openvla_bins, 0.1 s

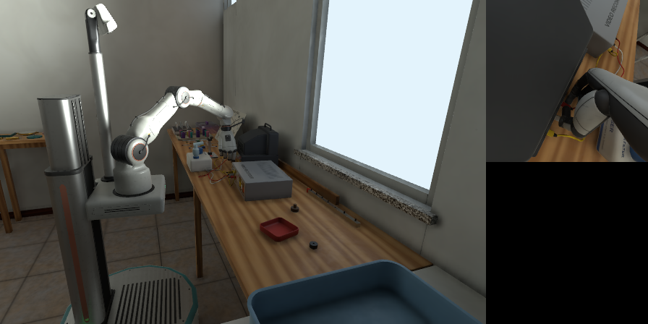R -73 -16 1807, -2 73 69, 15 68 -72, 0, tips 25 53 154, 26 79 156, 9 64 89, -14 61 79, -31 59 72. Base. Camera 1358, 2 -96 -30

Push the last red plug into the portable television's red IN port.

128 128 128 128 128 128 0 128 128 128 128 128 128 128 128 128 128 128 128 128 128 128 128 128 128
